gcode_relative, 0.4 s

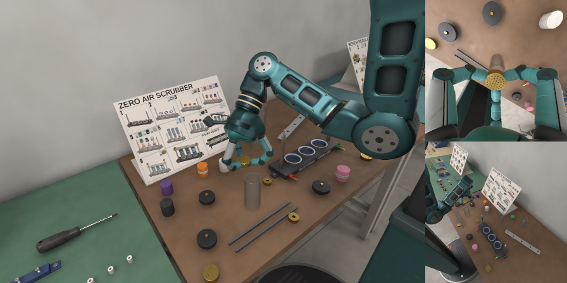R 251 118 955, 0 1 -100, 15 -99 -1, 32, tips 0 -25 136, 21 12 136, -21 12 136. Base. Camera -113 436 1336, 72 -45 -53, -57 -82 -8

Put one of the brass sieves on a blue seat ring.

G91 G1 X31.5 Y-67.5 Z36.0 A0.1 B0.0 C-22.2 S17.0
